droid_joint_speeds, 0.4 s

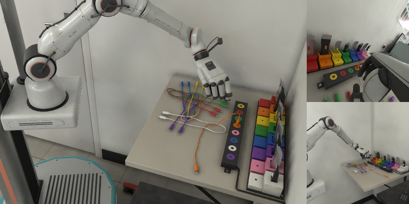R joints -11 44 80 139 -67 -34, 808 -23 85, 28 -11 -95, 22 -96 18, 13, tips 24 42 154, 24 91 157, 9 61 105, -14 57 93, -30 55 84. Torso joints 525. Base. Camera 392 -1119 919, 8 79 -61, 100 -9 2

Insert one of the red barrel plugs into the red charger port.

[-0.04, -0.06, 0.10, 0.20, -0.01, 0.70, 0.90, 0.000, 0.000, 0.000, 0.000, 0.000, 0.000, 0.000, 0.000, 0.000, 0.000, 0.000, 0.000, 0.000, 0.000, 0.000, 0.000, 0.000, 0.000, 0.000]
